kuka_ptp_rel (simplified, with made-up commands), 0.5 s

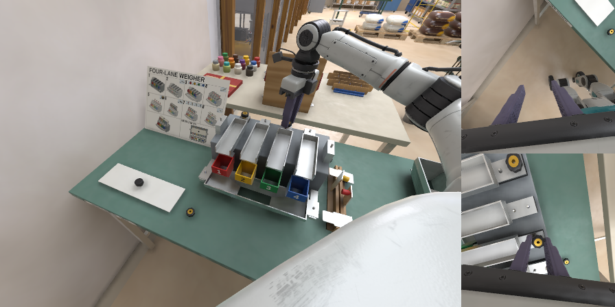R joints 79 61 -68 77 82 -101 -3, 505 -452 989, 0 0 -100, 29 -96 0, 28. L joints 128 78 -103 125 111 -105 49, 320 335 1091, 0 0 -100, 1 -100 0, 61. Torso joints 392. Base. Head -27 46. Camera 141 -36 1362, 61 -32 -72, -46 -89 0

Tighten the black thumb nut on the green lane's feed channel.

R: PTP_REL {A1 0.85, A2 0.04, A3 -0.75, A4 0.06, A5 0.22, A6 -0.09, A7 56.63}
R: GRIP(22.4)
L: PTP_REL {A1 0.27, A2 -0.22, A3 0.23, A4 -0.32, A5 0.39, A6 -0.37, A7 0.02}
SET_torso({t1 -3.1})
